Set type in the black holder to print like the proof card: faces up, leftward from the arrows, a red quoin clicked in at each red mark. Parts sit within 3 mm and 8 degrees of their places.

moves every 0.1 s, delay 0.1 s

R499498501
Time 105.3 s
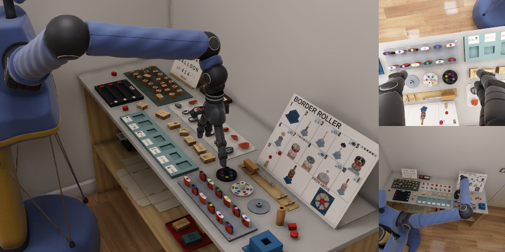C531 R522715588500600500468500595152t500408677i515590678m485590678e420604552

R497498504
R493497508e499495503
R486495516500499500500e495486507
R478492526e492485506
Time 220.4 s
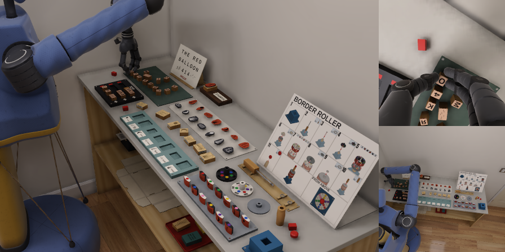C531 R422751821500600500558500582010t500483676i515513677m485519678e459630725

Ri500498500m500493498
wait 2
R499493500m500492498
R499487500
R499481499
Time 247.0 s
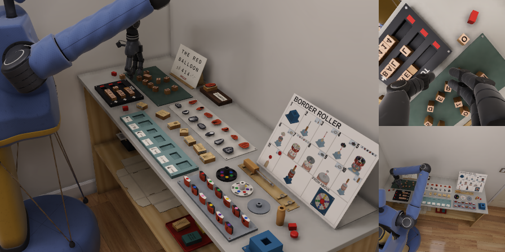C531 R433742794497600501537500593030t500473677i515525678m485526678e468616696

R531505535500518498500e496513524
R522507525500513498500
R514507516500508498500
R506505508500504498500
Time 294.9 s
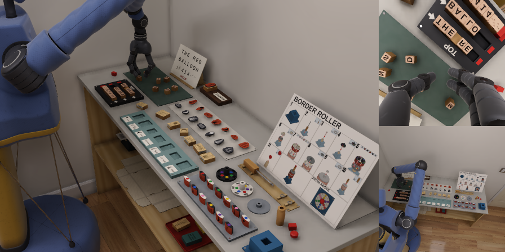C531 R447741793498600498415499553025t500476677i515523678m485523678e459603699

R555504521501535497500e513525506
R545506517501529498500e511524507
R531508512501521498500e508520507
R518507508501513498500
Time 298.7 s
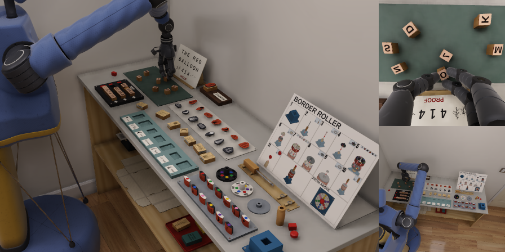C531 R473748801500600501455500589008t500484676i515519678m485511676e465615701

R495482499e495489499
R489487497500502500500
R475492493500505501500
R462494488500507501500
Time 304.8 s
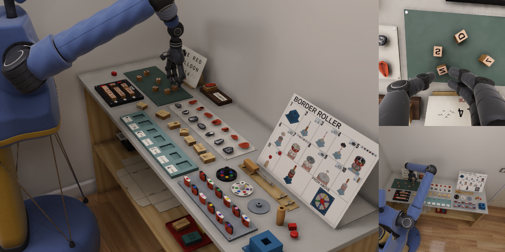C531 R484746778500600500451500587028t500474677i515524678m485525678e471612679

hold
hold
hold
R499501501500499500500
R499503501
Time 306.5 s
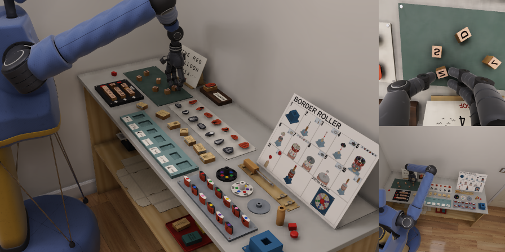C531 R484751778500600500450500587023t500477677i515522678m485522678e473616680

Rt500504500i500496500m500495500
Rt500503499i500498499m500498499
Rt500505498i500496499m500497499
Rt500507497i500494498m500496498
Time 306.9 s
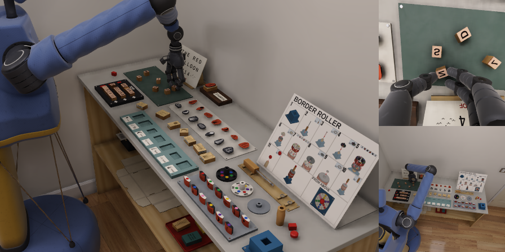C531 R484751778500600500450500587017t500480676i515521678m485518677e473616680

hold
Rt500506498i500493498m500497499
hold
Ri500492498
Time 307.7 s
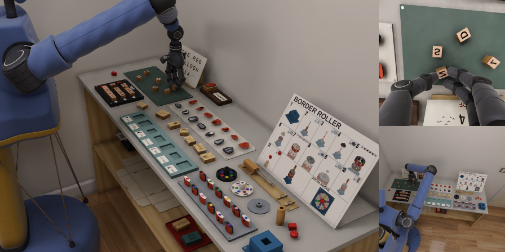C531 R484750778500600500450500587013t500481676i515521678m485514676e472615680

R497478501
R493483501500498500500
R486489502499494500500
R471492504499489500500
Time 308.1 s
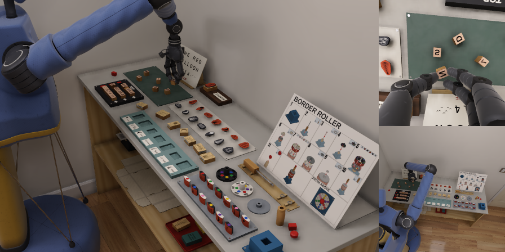C531 R482742778500600500447500585013t500481676i515521678m485514676e469609679

R457493507500484500500e492489509
R445495508500479501500e490488513
R437497509499476501500e488488518
R434499509499474501500t500505499i500491497e487490520
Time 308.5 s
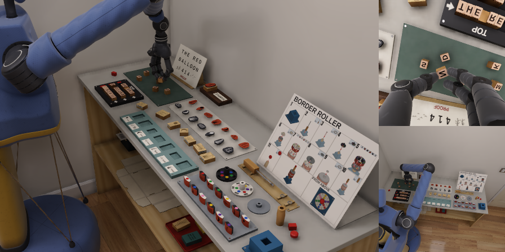C531 R461740781500600500425500567013t500481676i515521678m485514676e465603684

R433499509499474501500e487491522
R434499509500475502500e487492523
R434499509500475502500e485492525
R434499509500474502500e484493527
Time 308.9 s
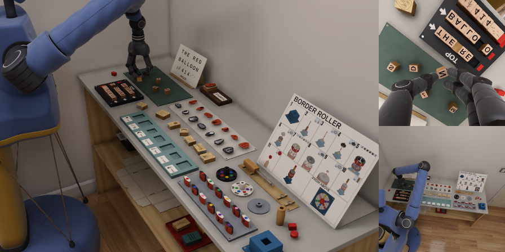C531 R437740785499600499408500539013t500481676i515521678m485514676e460600692

R434500509499474502500e483494530
R440501509500477502500e483496529
R448503507500480502500
R462505505500486501500
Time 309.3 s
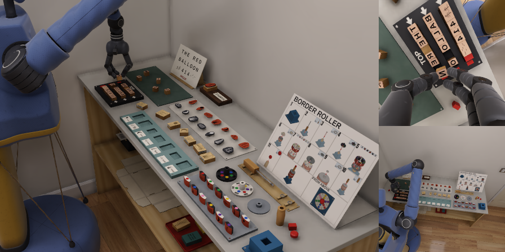C531 R411741788498600498400498505013t500481676i515521678m485514676e452596704

R475507504500491501500
R488511502
R496513500500499501500
R499509500
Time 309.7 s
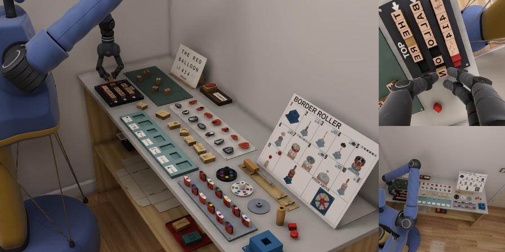C531 R402746789498600498400497493013t500481676i515521678m485514676e449599712

hold
hold
hold
R500500500
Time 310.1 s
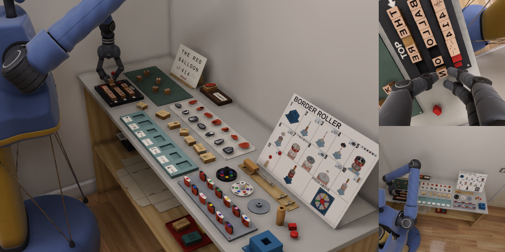C531 R402747789497600498400497493013t500481676i515521678m485514676e449599712

R500501499498499501500
R501502499i500490496m500499500
R501502498498500500500
R500502497
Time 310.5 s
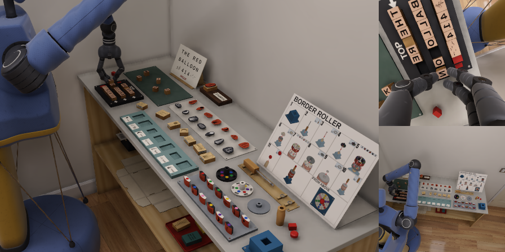C531 R403748789496600495400496492013t500481676i515520678m485513676e450600713

R500500496
R502499495
R502499495
R502500495
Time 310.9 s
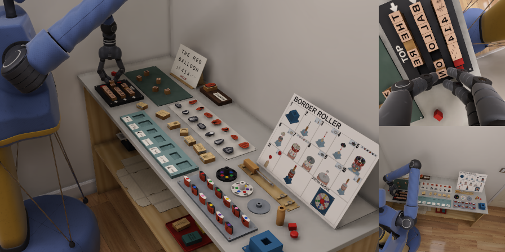C531 R403748787497600495400496493013t500481676i515520678m485513676e450600712

R502499495e502498495
R502499495e502498494
R502499495e502499495
R502499495
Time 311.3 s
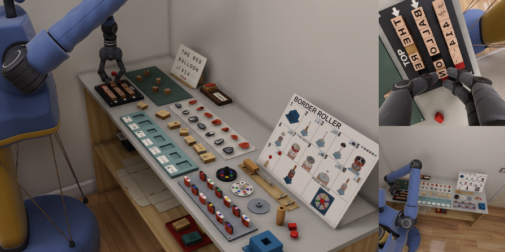C531 R405748785497600495400496493013t500481676i515520678m485513676e451599710

R502499495
R502499495
R502500496
R501502498
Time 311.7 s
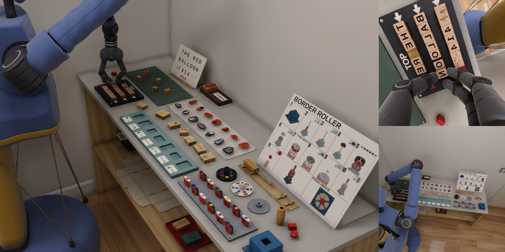C531 R406748782497600495400496493013t500481676i515520678m485513676e452599708

R500503499
R499502499
R499501499t500503499i500495499
Rt500501500i500499500
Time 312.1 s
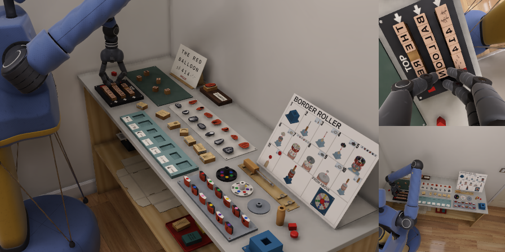C531 R406749782497600495400496493013t500481676i515520678m485513676e452600708

Rt500498500i500501500m500502500
Rt500497500i500503500m500503500
Rt500496499i500503499m500504500
Rt500497500
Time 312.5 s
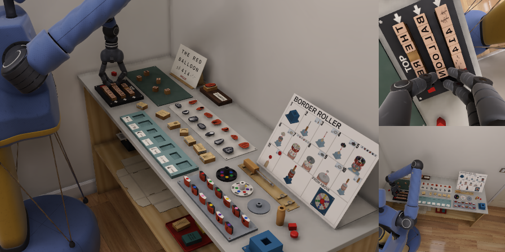C531 R406749782497600495400496493017t500478677i515522678m485515676e453600708

Ri500501500m500505501
Ri500499500m500505501
hold
Ri500499500m500503501
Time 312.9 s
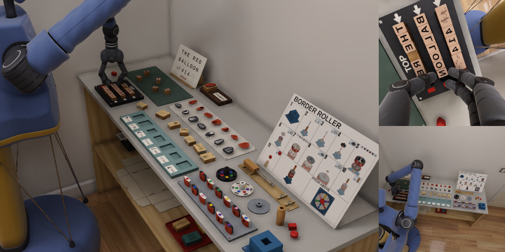C531 R406749782497600495400496493023t500476677i515523678m485520677e453600708

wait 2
R499495500
R499490500
R499486500m500501500
R499485501t500498500i500502500m500503500
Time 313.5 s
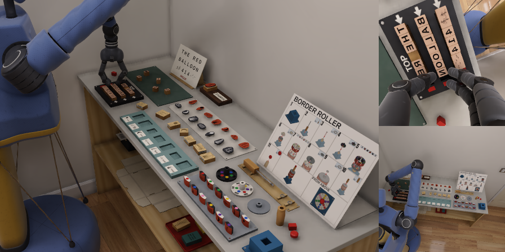C531 R406747782497600495400496493024t500476677i515523678m485522678e452598706

R499487507500504500500
R498491515500510499500e496498505
R496494528500521498500e494504517
R494495542501531498500e493511526
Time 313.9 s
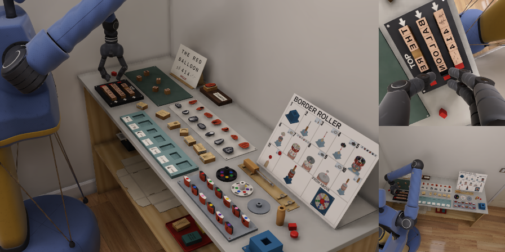C531 R406742786497600496400497503028t500474677i515525678m485524678e450597709

R493498554501540497500e493520535
R493501560501545497500e492525540
R493505558502544497500e491527540
R494507551502539498500e492526535
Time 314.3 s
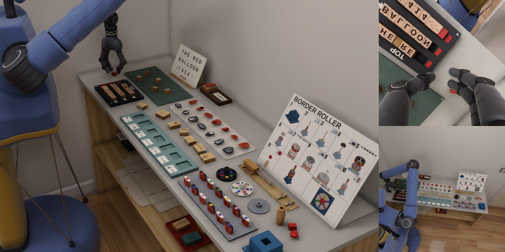C531 R404742808498600498418500558028t500474677i515525678m485524678e446606724

R495508537502528498500
R497508524502518498500
R498510511502509499500
R499510503
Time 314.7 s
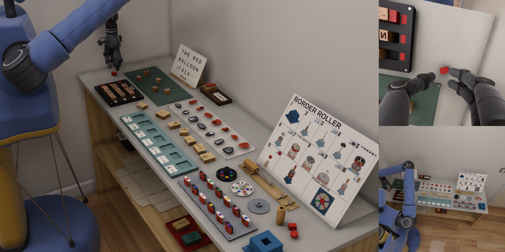C531 R402745822500600499443501582028t500474677i515525678m485524678e444612732

hold
R499502499
hold
hold
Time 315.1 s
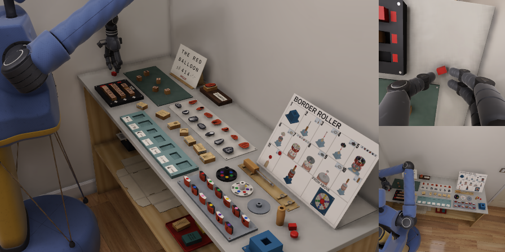C531 R402748823500600500446500584028t500474677i515525678m485524678e445615734

hold
hold
R500498499
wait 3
R499500499
R499502498
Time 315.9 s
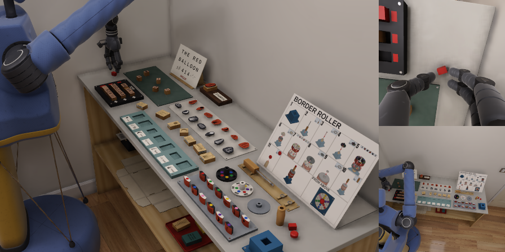C531 R403748823500600500446500584028t500474677i515525678m485524678e445615733

R500504498
R500504499
R499504500
R499505500
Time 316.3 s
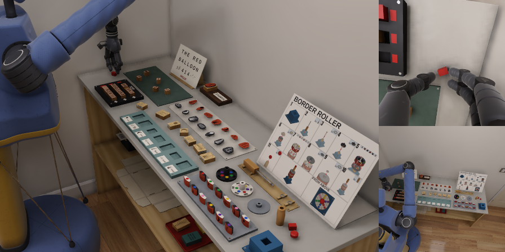C531 R403750822500600500446500584028t500474677i515525678m485524678e445616734

R499505500
R499505500
R499503500
hold
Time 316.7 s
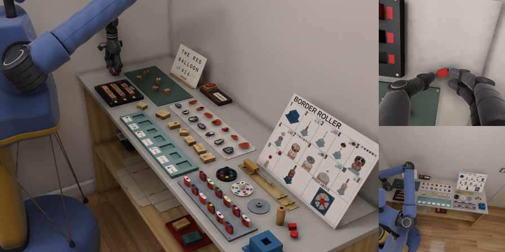C531 R403753822500600500446500584028t500474677i515525678m485524678e446618734

R499500499
Rt500505500i500496500m500496500
hold
Rt500505500i500496500
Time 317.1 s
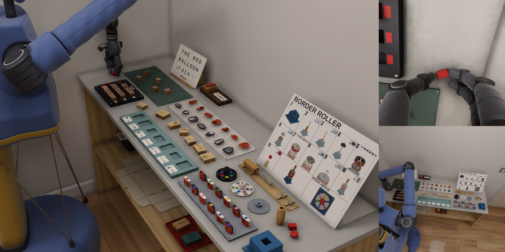C531 R403753822500600500446500584024t500476677i515523678m485523678e446618734

Rt500504500i500496500m500496500
Rt500502499i500499500m500499500
Rt500504498i500497499m500498499
Rt500507497i500495498m500497499
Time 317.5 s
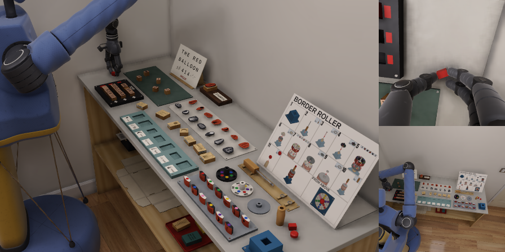C531 R403753822500600500446500584018t500479677i515521678m485519678e446618734

Ri500494498
Ri500493498m500497499
hold
hold
R499492500m500499500
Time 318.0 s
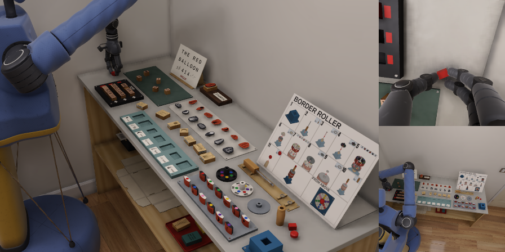C531 R403753822500600500446500584014t500482676i515521678m485516676e446618734

R499485500e497490496
R499478500
R499476499
R500481494500496500500
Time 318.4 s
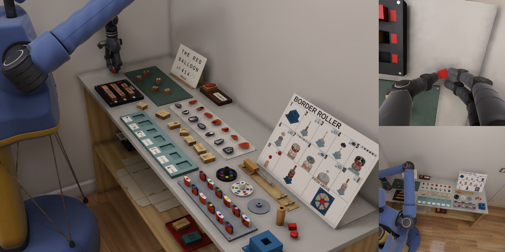C531 R403748822500600500446500584014t500482676i515521678m485515676e445614733

R501489487499490500500
R501492475499479501500
R501493464499469501500e506479474
R501494452499460501500e508475467
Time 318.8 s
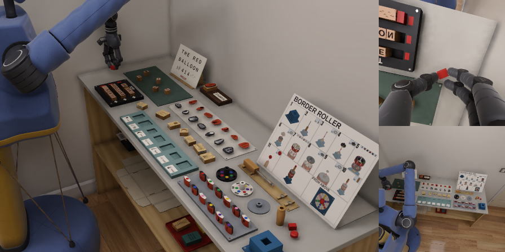C531 R403742815499600500429500570014t500482676i515521678m485515676e446606725

R501497446499455501500e508476465
R501501448499456502500e509481466
R502504455499461502500e508486471
R501505468499472502500t500505499i500492497e507493480
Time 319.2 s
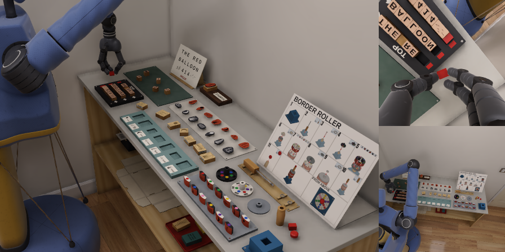C531 R403742796499600499403499523014t500482676i515521678m485515676e448599714

R500506480499482501500e505498489
R499511491499491501500e504505499
R499514497
R498510500
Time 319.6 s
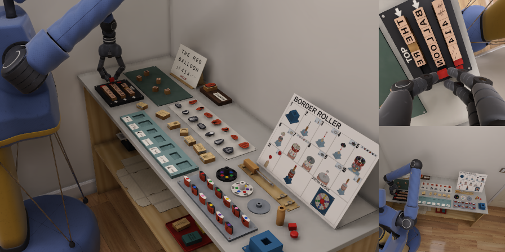C531 R404746786497600498400497493014t500482676i515521678m485515676e450598709

R499503501
hold
hold
hold
hold
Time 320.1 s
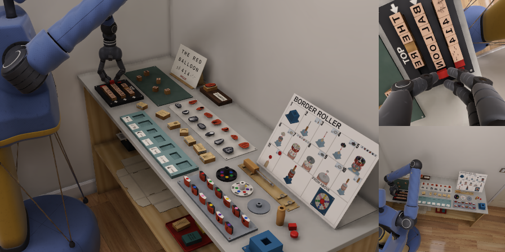C531 R404748786497600498400497493014t500482676i515521678m485515676e451599710

hold
R498499501
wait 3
R500500500501500500500
R500500499
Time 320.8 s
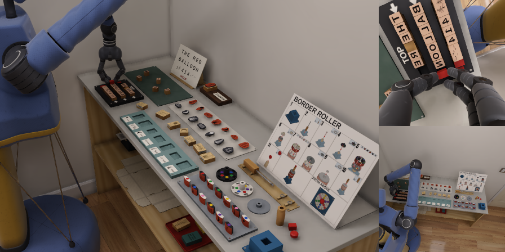C531 R404748787497600498400497493014t500482676i515521678m485515676e451599710

R499501497501501501500
R499502497
R500502498
R500502500
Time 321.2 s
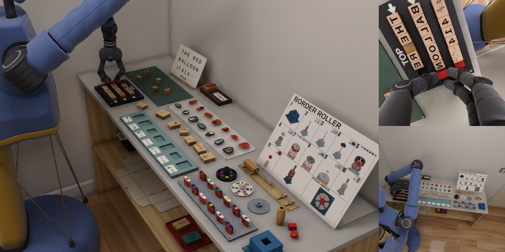C531 R404748786496600499400496494014t500482676i515521678m485515676e452600708

R499503501
R498504501
Rt500503499i500496499
Rt500501500i500499500
